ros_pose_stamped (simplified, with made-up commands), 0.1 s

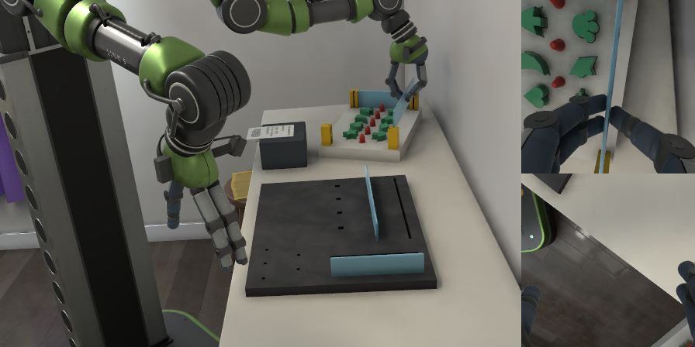R 665 -123 214, 0 0 -100, 100 0 0, 126, tips 0 -75 146, 12 74 147, -12 74 147. L 336 697 114, -8 -5 -100, 87 49 -9, 0, tips 0 8 145, 12 -7 146, -12 -7 146. Base. Camera 1334 -499 656, -73 53 -42, 63 77 -11
right_pose: {position: {x: 0.6652, y: -0.1233, z: 0.2143}, orientation: {x: -0.707, y: -0.707, z: 0.002, w: 0.001}}
right_gripper: {position: 0.1261}
right_thumb: {thumb_x: 0.0000, thumb_y: -0.0748, thumb_z: 0.1456}
right_index: {index_x: 0.0115, index_y: 0.0736, index_z: 0.1467}
right_middle: {middle_x: -0.0115, middle_y: 0.0736, middle_z: 0.1467}
left_pose: {position: {x: 0.3356, y: 0.6968, z: 0.1137}, orientation: {x: -0.505, y: -0.862, z: 0.041, w: 0.020}}
left_gripper: {position: 0.0000}
left_thumb: {thumb_x: 0.0000, thumb_y: 0.0076, thumb_z: 0.1446}
left_index: {index_x: 0.0115, index_y: -0.0073, index_z: 0.1457}
left_middle: {middle_x: -0.0115, middle_y: -0.0075, middle_z: 0.1457}
base: {forward: 0.0000, left: 0.0000, turn_left: 0.000}

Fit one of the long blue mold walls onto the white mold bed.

right_pose: {position: {x: 0.6653, y: -0.1233, z: 0.2142}, orientation: {x: -0.707, y: -0.707, z: 0.002, w: 0.001}}
left_pose: {position: {x: 0.3357, y: 0.6968, z: 0.1098}, orientation: {x: -0.504, y: -0.862, z: 0.041, w: 0.020}}
left_thumb: {thumb_x: 0.0000, thumb_y: -0.0128, thumb_z: 0.1343}
left_index: {index_x: 0.0115, index_y: 0.0122, index_z: 0.1350}
left_middle: {middle_x: -0.0115, middle_y: 0.0122, middle_z: 0.1357}
